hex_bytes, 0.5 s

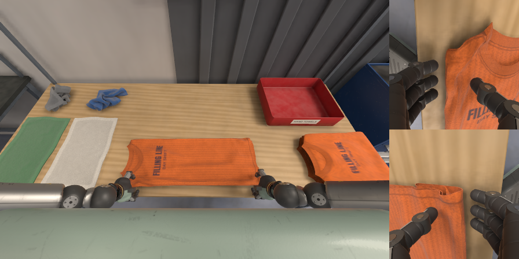R 292 746 186, 0 92 39, 0 39 -92, 45, tips 0 -32 145, 23 31 146, 0 30 146, -23 30 147. L -284 744 176, 0 92 38, -1 -38 92, 44, tips 0 32 145, 23 -30 147, 0 -30 147, -23 -30 146. Base. Head 0 57. Camera 1580, 0 84 54, 100 0 0

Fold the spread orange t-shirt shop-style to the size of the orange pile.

7F48367047227FF7FFA4F8008008008008008008008008008008008007F67CD70D8D47E67F7A5F800800800800800800800800800800800800800800800800800
